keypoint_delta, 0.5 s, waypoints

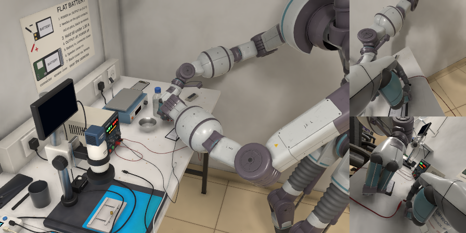R -43 851 1327, -18 96 -23, -62 -29 -73, 0, tips 24 47 133, 28 67 135, 9 55 81. L 61 860 1267, 7 98 18, -27 19 -95, 0, tips 24 -46 134, 28 -66 135, 9 -55 81. Base. Camera 872, 0 53 85, 100 0 0

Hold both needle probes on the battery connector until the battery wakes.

R500501500500500500500500500t501502499i501496498m500500500 L484501509529498487531496496t500496498i501503498m500500501 B500500500
